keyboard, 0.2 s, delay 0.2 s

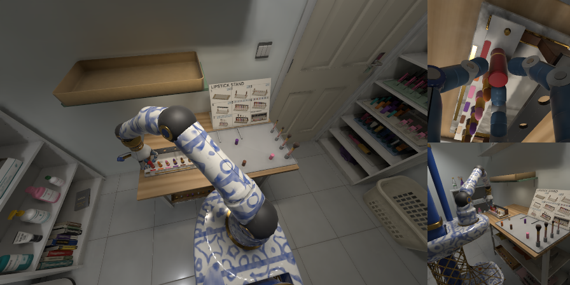R -347 681 370, 1 100 0, -2 0 100, 25, tips 0 -21 146, 17 10 146, -18 11 146. Base. Head -11 54. Camera 771, 0 80 59, 100 0 0

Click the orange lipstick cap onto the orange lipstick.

> d34 r12 s1 z11
